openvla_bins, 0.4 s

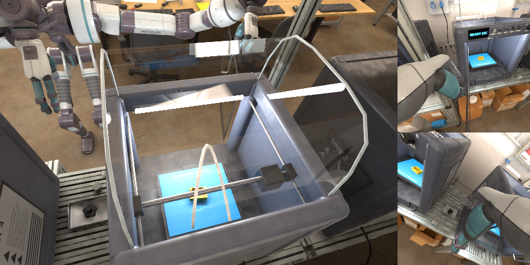R -478 -132 777, -9 59 80, 26 79 -56, 119, tips 21 -14 152, 30 130 154, 6 130 155. L 157 -352 1037, -49 68 55, -34 -73 59, 0, tips 21 -48 153, 25 -64 155, 9 -54 87. Camera 1023, 9 -59 -80

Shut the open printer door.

128 128 128 128 128 128 255 128 128 128 128 128 128 128 128 128 78 132 119 129 105 111 0 128 129 128 129 126 128 128 128 129
